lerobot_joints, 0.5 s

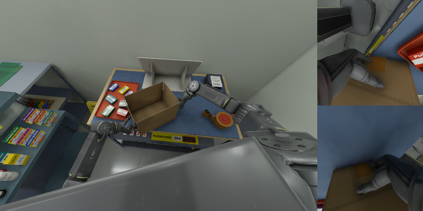R joints 34 45 -53 75 96 -70 138, 491 -201 929, 32 86 -39, -58 -15 -80, 47, tips 18 0 106, 15 81 106, 5 37 57, -8 34 51, -18 34 46. L joints -2 23 -22 106 -127 69 -5, 422 75 928, 65 -68 -34, 58 15 80, 48, tips 17 1 106, 14 -83 106, 6 -37 57, -8 -35 50, -18 -34 45. Torso joints 903. Base. Head -14 58. Camera 121 -17 1558, 52 -13 -85, -24 -97 0
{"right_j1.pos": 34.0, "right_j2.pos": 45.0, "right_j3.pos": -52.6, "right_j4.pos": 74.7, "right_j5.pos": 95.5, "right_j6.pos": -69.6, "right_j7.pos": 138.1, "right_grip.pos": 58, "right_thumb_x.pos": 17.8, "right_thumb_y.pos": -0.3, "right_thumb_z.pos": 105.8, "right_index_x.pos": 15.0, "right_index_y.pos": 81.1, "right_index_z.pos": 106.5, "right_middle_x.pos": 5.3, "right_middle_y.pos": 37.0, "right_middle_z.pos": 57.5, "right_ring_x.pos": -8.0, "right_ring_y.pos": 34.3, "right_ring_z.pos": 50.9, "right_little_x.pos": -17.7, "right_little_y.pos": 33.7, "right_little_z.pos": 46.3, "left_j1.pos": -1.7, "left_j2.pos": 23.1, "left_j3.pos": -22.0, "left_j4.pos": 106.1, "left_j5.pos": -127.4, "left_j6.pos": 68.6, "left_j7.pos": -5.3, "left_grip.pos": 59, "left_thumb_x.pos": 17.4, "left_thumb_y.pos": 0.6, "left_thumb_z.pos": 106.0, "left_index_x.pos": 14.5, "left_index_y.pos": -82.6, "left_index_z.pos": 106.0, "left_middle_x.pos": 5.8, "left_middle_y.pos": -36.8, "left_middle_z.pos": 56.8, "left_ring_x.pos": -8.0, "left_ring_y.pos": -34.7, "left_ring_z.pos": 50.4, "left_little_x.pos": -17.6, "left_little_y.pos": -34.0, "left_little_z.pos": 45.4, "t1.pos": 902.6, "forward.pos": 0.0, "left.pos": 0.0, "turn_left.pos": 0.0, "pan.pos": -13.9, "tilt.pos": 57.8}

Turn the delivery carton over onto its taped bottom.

{"right_j1.pos": 35.2, "right_j2.pos": 44.0, "right_j3.pos": -52.4, "right_j4.pos": 69.4, "right_j5.pos": 96.3, "right_j6.pos": -72.1, "right_j7.pos": 134.9, "right_grip.pos": 76, "right_thumb_x.pos": 12.6, "right_thumb_y.pos": -11.6, "right_thumb_z.pos": 103.3, "right_index_x.pos": 12.7, "right_index_y.pos": 88.6, "right_index_z.pos": 103.7, "right_middle_x.pos": 5.3, "right_middle_y.pos": 37.0, "right_middle_z.pos": 62.1, "right_ring_x.pos": -8.0, "right_ring_y.pos": 34.2, "right_ring_z.pos": 55.4, "right_little_x.pos": -17.7, "right_little_y.pos": 33.7, "right_little_z.pos": 48.8, "left_j1.pos": -2.9, "left_j2.pos": 25.9, "left_j3.pos": -21.0, "left_j4.pos": 105.8, "left_j5.pos": -124.0, "left_j6.pos": 67.6, "left_j7.pos": -6.3, "left_grip.pos": 74, "left_thumb_x.pos": 12.3, "left_thumb_y.pos": 10.2, "left_thumb_z.pos": 103.1, "left_index_x.pos": 12.6, "left_index_y.pos": -89.9, "left_index_z.pos": 103.2, "left_middle_x.pos": 5.0, "left_middle_y.pos": -36.7, "left_middle_z.pos": 62.2, "left_ring_x.pos": -8.4, "left_ring_y.pos": -34.4, "left_ring_z.pos": 52.6, "left_little_x.pos": -17.7, "left_little_y.pos": -33.0, "left_little_z.pos": 48.2, "t1.pos": 902.8, "forward.pos": 0.0, "left.pos": 0.0, "turn_left.pos": 0.0, "pan.pos": -13.9, "tilt.pos": 57.7}
